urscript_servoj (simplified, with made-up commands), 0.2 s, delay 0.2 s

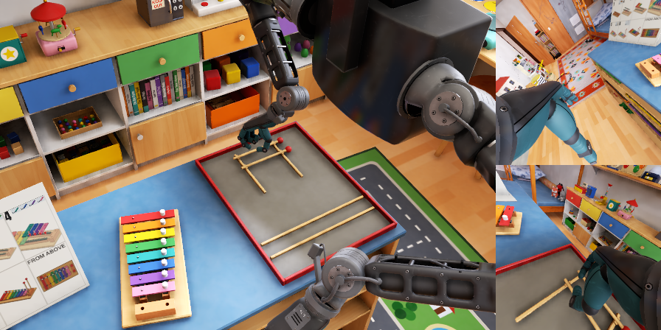R joints -35 73 -58 132 145 78 -21, 114 -318 81, 17 20 -96, 53 -85 -8, 9, tips 18 30 107, 18 64 108, 6 43 74, -10 40 67. L joints 33 83 -62 130 30 -52 67, 429 319 239, 0 0 -100, -100 0 0, 96, tips 15 12 123, 21 -106 124, 4 -106 125, -13 -107 122. Torso joints 509. Camera 716 664 1171, -36 -61 -71, -86 50 1
right: servoj([-0.6130, 1.2717, -1.0057, 2.3107, 2.5368, 1.3598, -0.3671])
right: rq_move(232)
right: set_thumb([0.018, 0.030, 0.107])
right: set_index([0.018, 0.064, 0.108])
right: set_middle([0.006, 0.043, 0.074])
right: set_ring([-0.010, 0.040, 0.067])
left: servoj([0.5699, 1.4461, -1.0860, 2.2719, 0.5246, -0.9082, 1.1658])
left: rq_move(0)
left: set_thumb([0.015, 0.012, 0.123])
left: set_index([0.021, -0.106, 0.124])
left: set_middle([0.004, -0.106, 0.125])
left: set_ring([-0.013, -0.107, 0.122])
set_torso([0.509])

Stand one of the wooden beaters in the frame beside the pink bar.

right: servoj([-0.6812, 1.0974, -1.0035, 2.2499, 2.5163, 1.5998, -0.2134])
right: rq_move(231)
